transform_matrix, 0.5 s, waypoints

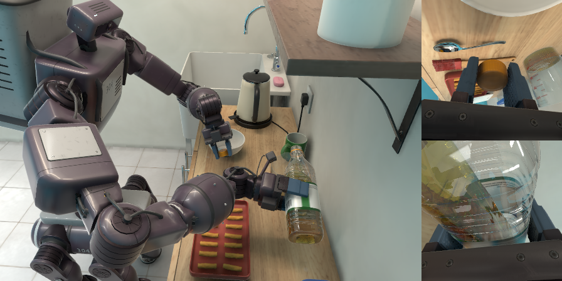R 753 -293 181, 98 -21 -5, -1 -27 96, 76. L 545 -5 96, 32 -33 -89, 95 6 31, 36. Camera 566 -884 761, -6 82 -57, 100 8 0
right matrix: 0.211 -0.012 0.977 0.753 0.941 -0.269 -0.206 -0.293 0.265 0.963 -0.045 0.181; gripper: 0.076
left matrix: 0.048 0.947 0.317 0.545 0.943 0.062 -0.327 -0.005 -0.329 0.315 -0.890 0.096; gripper: 0.036

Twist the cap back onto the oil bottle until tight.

right matrix: 0.210 -0.016 0.978 0.752 0.931 -0.302 -0.205 -0.291 0.298 0.953 -0.049 0.179; gripper: 0.066
left matrix: 0.048 0.947 0.318 0.545 0.943 0.062 -0.327 -0.005 -0.330 0.315 -0.890 0.097; gripper: 0.000
